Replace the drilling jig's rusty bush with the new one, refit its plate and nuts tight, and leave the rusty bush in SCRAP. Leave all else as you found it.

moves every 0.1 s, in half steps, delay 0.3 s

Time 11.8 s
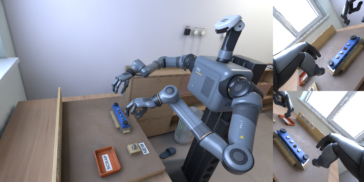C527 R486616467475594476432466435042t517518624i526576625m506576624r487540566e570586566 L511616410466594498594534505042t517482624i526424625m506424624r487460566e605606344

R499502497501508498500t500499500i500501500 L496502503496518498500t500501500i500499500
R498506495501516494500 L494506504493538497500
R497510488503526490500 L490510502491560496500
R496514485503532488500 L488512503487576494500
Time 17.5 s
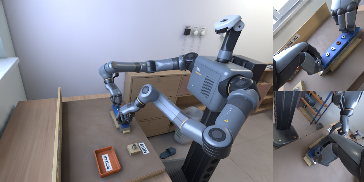C527 R483635460500600500575500433020t517529623i525567624m506564623r486543556e537586523 L501633417500600501597499525020t516471623i525435624m506433624r486457556e583591348

R503500499502474501500e495480478 L503498499498472499500
R503500499502494501500
hold
Rt499511497i500494498m500498499 Lt502490497m500506498
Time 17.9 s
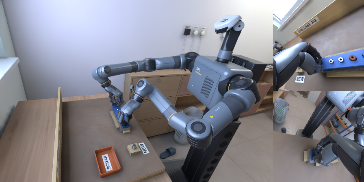C527 R482634460501600499599499485020t518529623i525566624m506564623r486543556e532577504 L501633416500600500567500574020t516471623i525435624m506433624r486457556e575597363

Rt500505499i500497500m500499500 Lt501495499i500502499m500503499
R503498499t500499500i500500501m500501500 Lt499500500i500499500m500499500
Ri500501500e500490504 Lt499501500
Rt500499500i500502500m500502500 L501498498t500502500i500499500m500498500
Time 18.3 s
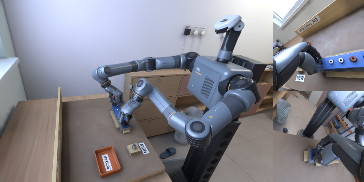C527 R482634460500600500599500486020t517529623i525567624m506564623r486543556e532576504 L501633416500600500566500575021t517471623i525435624m506433624r486457556e574597364

R502498501t500499500i500502499m500503500 L502498496500502500500t500502500i500498500m500498500
R501498503500502500500t500497500i500503500m500504500 L503498495t500503500i500497500m500497500
R501498503500522500500 L502500496500522500500t500504500i500497500m500498500
R501500503500554500500 L501500498500554500500
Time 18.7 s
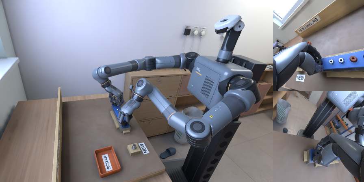C527 R483634460500600500599500486024t518526624i525568625m506566624r486543556e531574504 L501632416500600500567500575025t516473624i525433624m506431624r486457556e574597364

R501500503500582500500t500498500r500499503e511508589 L501500498500582500500t500501500
R500498500500604500500m500502501r500498506 L502500501502602501500t500501500i500499500r500501504
R502498501500614500500t499499500r500497507 L502498501502614501500r500501505e551456427
R502498501498616499500r500498506e546514617 L502498501502616501500r500501505
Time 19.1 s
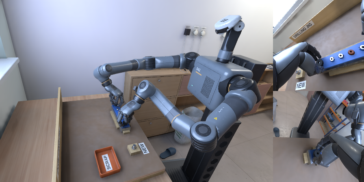C527 R483634460500600500591500460030t518523624i526571625m506569623r486543556e532576510 L501633415500600500585500553031t516477624i526430624m506429624r486457556e577596359

R500498500498612499500r500500505 L500498500502610501500r500501506
R500500500498598499500m500501500 L500498500502598501500r500501505e506442474
R500500500497592501500 L498498499503592499500r500501504
R500502500497586501500r500500501 L497498496503586499500
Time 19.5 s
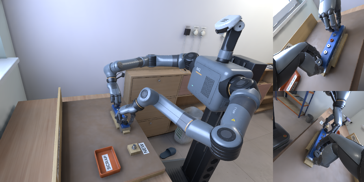C527 R483634460500600501530501405032t517522624i526571625m506571624r487540564e539577535 L501633416501600499596499472032t516477624i526429624m506429624r487458561e586587344

R501500498497582501500e527502535 L496498498503582499500
R504502497498584499500e530546521 L497498501502584501500r500500501
R501502498500594500500e530594497 L499500502502594501500
R497502501500604500500e520596476 L500500500501604498500
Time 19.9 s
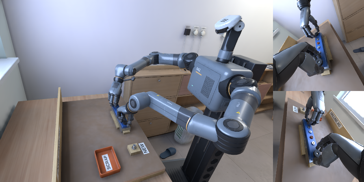C527 R483634460500600501463501407032t517522624i526571625m506571624r487540566e547575549 L501633415500600499557499418032t516477624i526429624m506429624r487460566e585576341

R496502503500612500500 L500500500501610498500
R497500501501612503500t500502500i500498500m500498500 L497500501500612500500t500498500i500502500m500502500
R500500500502602501500t500504500m500499500 L499500502500602500500t501496499i500501500r500500499
R500500500502584501500t500502500i500497500m500498500 L500498500498584499500t500498500i500501500r500501500
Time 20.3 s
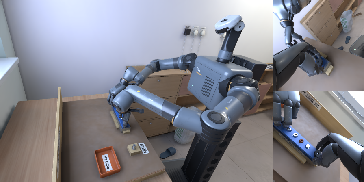C527 R483634459501600500410501456032t517522624i526571625m506571624r487540567e552590549 L501633415500600500487500401032t516477624i526429624m506429624r487460567e575577350

R501500498502548501500t500505500i499494500m500495500 L501498498498548499500t500495500i500504500m500505500r500501500
Rt501500500 Lt500497500r500500501
R502500501503502499500t500499500m500495500 Lt500496500i500504500m500505500
Rt500503499i500499499m500500499 Lt500499500i500500499m500500499r500499500
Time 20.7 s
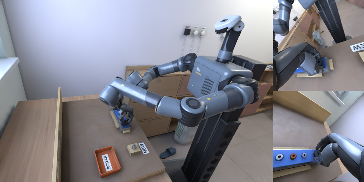C527 R483634459500600499403500523028t517525624i525568625m506570624r487540567e549600536 L501632416500600501427501432028t517475623i526430624m506431624r487460566e562576370

Rt500508498i500497498m500500499r500500498 Lt501494498i500501499m500501499r500500498
R500500500500494500500t500506499i500498499m500501500r500500497 L500500500498494499500t501490498i500503499m500503499r500500497
R500498500500466500500i500497499 L502500501498466499500i500504500m500504499r500500497
R502498501500434500500i500497500r500500497e515472556 L502500501499434502500i500505499r500500497e535506432
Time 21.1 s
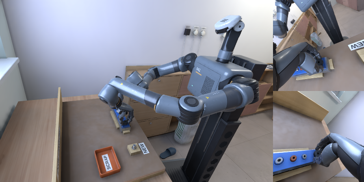C527 R483634459500600500403500526024t517525623i525565625m506565624r487540567e548601534 L501632416500600501425500434024t516473624i525433624m506434624r487460567e561576372

R501498503502408501500t501505499m500499500r500500497 L503500499499408502500t502490498i500506499m500504499r500500497
R501498503499392502500t501506499i500497499 L503500499500394500500m500505499r500500497
R499498502497392501500t500507499i500496499m500498499r500500497 L502498501500394500500r500500497e567498415
R499498502499398502500t500508499i500495499m500497499e495436533 L502500501502398501500r500500497
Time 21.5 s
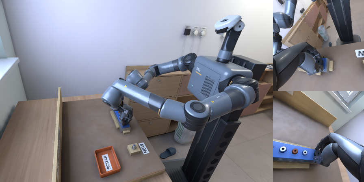C527 R483634459501600500400501491022t517527623i525565624m506566624r487540563e550598540 L501633415500600499453499412021t516472623i525433624m506435624r487460563e565577365

R499496502499406502500t500509498r500500497 L500500500502404501500
R496496503498412499500i500494499m500497499r500501498 L500500500500412500500r500499498
R497498501498412499500t500510497i499492498m500495498r500501498 L502500501500414500500
R497496501497412501500 L501498503501412503500e530522483
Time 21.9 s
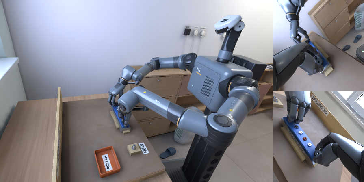C527 R483635459500600501430501429021t517528623i525565624m506566624r487540560e552586551 L501633415500600499520499402021t516472624i525434624m506435624r487460560e579577346

R497496501499410502500r500501499 L501498503501412503500r500499499
R498496499500404500500 L501498503500406500500
R498496499500396500500 L499498502498396499500
R498498499500388500500 L499498502497388501500
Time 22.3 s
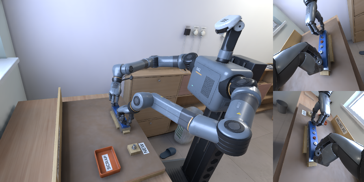C527 R483635460500600500497500400020t518528623i525565625m506565624r487541557e547582546 L501633415501600500582499443021t517472624i525434624m506435625r487459558e586577340

R498498499500382500500e452472377 L499498502499382502500e452542563
R499496497500388500500 L497498501499388502500
R499496497500402500500 L497498501496402500500
R501498498500426500500e489472426 L498496499496426500500
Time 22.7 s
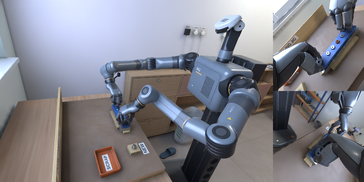C527 R483634460500600500570500428020t517528623i525564625m506565624r487542557e537582527 L501633415501600501598499519021t517472624i525434625m506435625r487458557e584587346

R501498498500460500500 L500496500497462501500
Rt499509498i500494498m500497499r500501499
Rt500510498
L498498499
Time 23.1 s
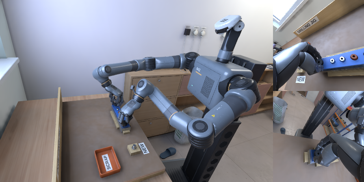C527 R483634460500600499599500484020t517528623i525564625m506565624r487542557e532576506 L501632416500600501568499573021t516472624i525434624m506436624r487458557e574594361

Rt500506498i500496499m500498499 Lt501493498i500503499m500502499
Rt500501500i500499500m500499500 Lt500499500i500501500m500501500
Rt500499500i500501500m500501500r500499501 Lt500501500i500499500m500499500
Rt500499500i500502500m500502500 Lt500501500i500498500m500498500
R501498498500514500500t500498500i500502500m500503500 L500498500500514500500t500501500i500497500m500497500
R500498500500546500500t500498500i500503500m500503500 L502500501500544500500t501502500i500497500m500497500e516482461
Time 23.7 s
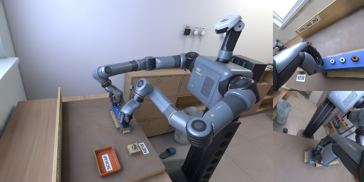C527 R483634460500600500599500486022t517527623i525565625m506565624r486543556e531575505 L501632416500600500567500575023t516474624i525434625m506435625r487458557e574594362

R500500500500576500500t500497500i500503500m500503500 L502500501500574500500t501504500i500496500m500495500r500501503
R500498500500598500500t500498500i500503500 L502498501500598500500t501503500i500498500r500501505
R501498503500612500500i500503500r500499502e532514619 L504500502503612499500r500501505e553460426
R501498503498616499500m500501500r500499505 L504500500503616499500r500501506
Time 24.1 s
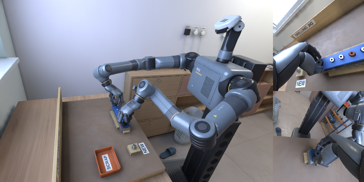C527 R483634460500600500593500464027t517524623i525568625m506568624r487542557e532576509 L501632416500600500582500558028t516476624i526431624m506432625r487458557e575593358

R502498501498612499500r500498506 L503500499502612501500
R502500501498600499500m500501500r500499506e544490590 L501500498502602501500r500500503e514442471
R500502500498590499500r500500505 L499500497504590502500r500500502
R500504500498588499500 L497500496503586499500
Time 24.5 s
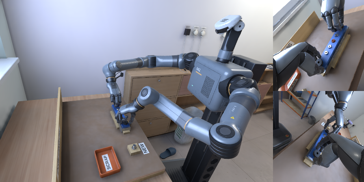C527 R483634460499600501546501411031t517523623i526571625m506570624r487541559e538579533 L501632416501600499599499489033t517478624i526429624m506429625r487459563e585584344

R503502499498584499500r500500502e533502542 L498500499501582498500
R504500497497582501500e533544524 L498498499502582501500
R502500496499588502500e534590503 L499498502502590501500e461522539
R500502500500600500500e529604481 L500498500501602498500
